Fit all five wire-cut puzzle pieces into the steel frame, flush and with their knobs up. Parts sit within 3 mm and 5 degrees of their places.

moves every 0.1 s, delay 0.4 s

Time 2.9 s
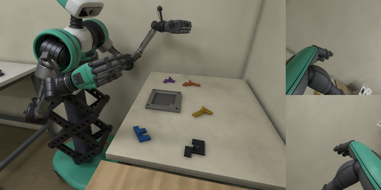C529 R475546389582484555545459421096t515488623i521606624m504606625r487607622l472604602e378620424 L547535508498496400400508502096t515512623i521394624m504394625r487393622l472396602e472607569

hold
B500498500
B500491499
B499482497
B498472495
B498463494
B498455493
B497450492
B497445491
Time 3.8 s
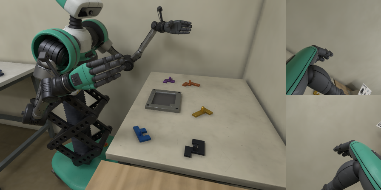C529 R473545383583484554544459420096t515488623i521606624m504606625r487607622l472604602e376620418 L546536501497495400400508503096t515512623i521394624m504394625r487393622l472396602e471607563

B497441490
L499499499 B497438490
B496437490
B496438490
B497441490
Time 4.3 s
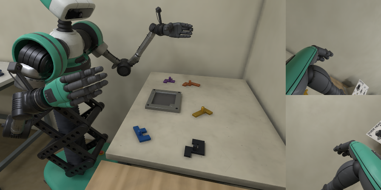C529 R464545356584484552542459419096t515488623i521606624m504606625r487607622l472604602e368620394 L540535472494495400400508505096t515512623i521394624m504394625r487393622l472396602e467607536

B497446491
B497452492
B498459493
B499466495
B499475496
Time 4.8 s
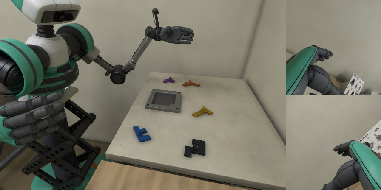C529 R452546323586484549539459418096t515488623i521606624m504606625r487607622l472604602e358620366 L532535437491496401401508509096t515512623i521394624m504394625r487393622l472396602e462607504

B499484498
R500498503
hold
hold
hold
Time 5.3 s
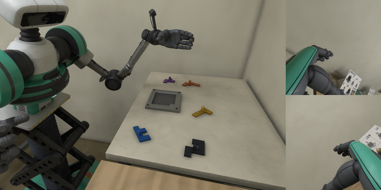C529 R446546307587484547538459417096t515488623i521606624m504606625r487607622l472604602e352620351 L528535419489496401401508511096t515512623i521394624m504394625r487393622l472396602e458607488

hold
hold
hold
hold
hold
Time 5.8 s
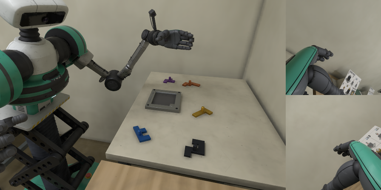C529 R446546307587484547538459417096t515488623i521606624m504606625r487607622l472604602e352620351 L528535419489496401401508510096t515512623i521394624m504394625r487393622l472396602e458607487

Li499500500m500510500r500504501
Li497500500m500534493r500524499l501512505
Li495500500m501554471r501557481l504543504
Li495500500m502547457r502558455l507562480
Lm502525463r503535451l505548456
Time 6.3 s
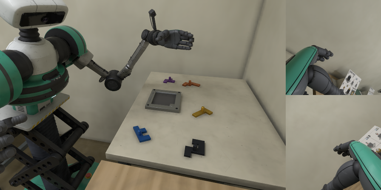C529 R446546307587484547538459417096t515488623i521606624m504606625r487607622l472604602e352620351 L528535420489496401401508510096t515512623i521394624m504396625r487394622l472396602e458607487

Lm501507481r501510470l502520458
Lm500502493l500501477
Lm500500495r500500498l501499495
Lr501500498l501500498
Ll501500498
